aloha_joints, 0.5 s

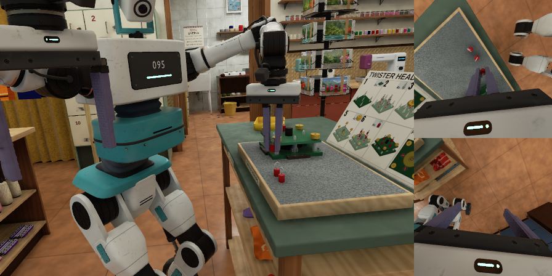R joints -3 109 24 117 -64 99 -147, 330 -386 219, 0 0 -100, 0 -100 0, 128. L joints 111 24 -109 96 -72 79 -10, 454 87 104, 0 1 -100, -98 -21 0, 14. Torso joints 272. Base. Camera 707 -564 333, -56 78 -28, 82 57 -6
[1.940, 0.422, -1.898, 1.683, -1.249, 1.382, -0.183, 0.11, -0.049, 1.897, 0.412, 2.037, -1.115, 1.726, -2.562, 1.00, 0.272, 0.000, 0.000, 0.000]

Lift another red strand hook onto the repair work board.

[1.895, 0.421, -1.925, 1.697, -1.297, 1.329, -0.168, 0.00, -0.049, 1.897, 0.412, 2.036, -1.114, 1.726, -2.562, 1.00, 0.272, 0.000, 0.000, 0.000]
